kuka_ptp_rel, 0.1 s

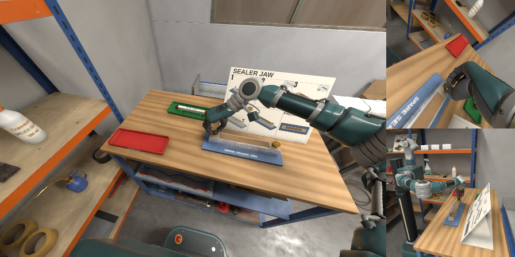R joints 90 36 -93 93 119 -63 -53, 504 1 92, 1 -1 -100, -21 98 -1, 5, tips 20 43 120, 21 63 125, 4 64 125, -12 62 122, -28 65 110. Torso joints 603. Base. Camera 127 14 522, 65 14 -75, 21 -98 0

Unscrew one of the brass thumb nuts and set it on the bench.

PTP_REL {A1 0.16, A2 -0.25, A3 -0.39, A4 -0.50, A5 0.49, A6 -0.28, A7 -0.81}
GRIP(26.2)
SET_thumb({thumb_x -0.8, thumb_y -2.8, thumb_z 0.3})
